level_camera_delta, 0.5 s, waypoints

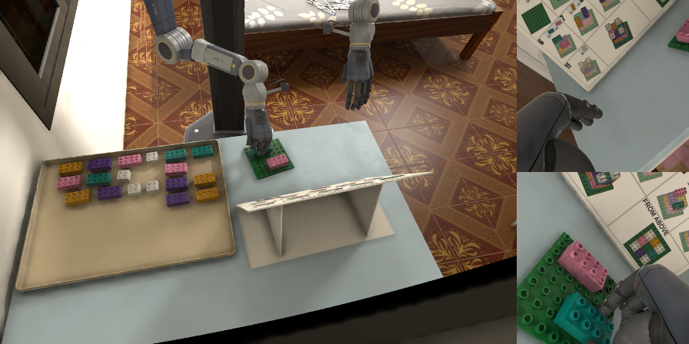R 26 805 617, -18 98 -10, 36 -2 -93, 14, tips 15 27 124, 16 66 125, 6 45 62, -10 43 56, -22 42 51. L 310 703 770, 0 100 0, -3 0 100, 96, tips 15 12 123, 21 -106 124, 4 -106 125, -12 -107 122, -28 -104 102. Base. Camera 836, 3 84 55, 100 -4 0

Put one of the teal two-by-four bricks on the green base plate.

R499508501501500501486t503532488i505470487m500499501r500500500l500500500 L501501499500500500500t500500500i500500500m500500500r500500500 B500500500
